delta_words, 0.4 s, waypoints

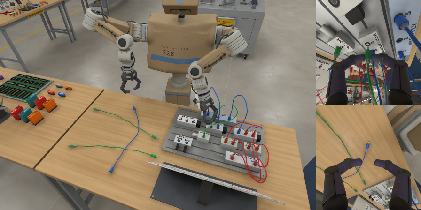R -185 724 911, 0 100 0, 84 0 54, 26, tips 0 -22 130, 0 21 131. L 263 790 705, 33 89 -33, 71 -1 70, 7, tips 0 12 130, 0 -12 130. Base. Camera 871, -3 68 73, 100 4 0

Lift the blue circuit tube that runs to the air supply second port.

R right 0 tipaway 0 open 1t500500500i500500500 L left 1 tipaway 0 close 7t500484489i500525483 B500500500
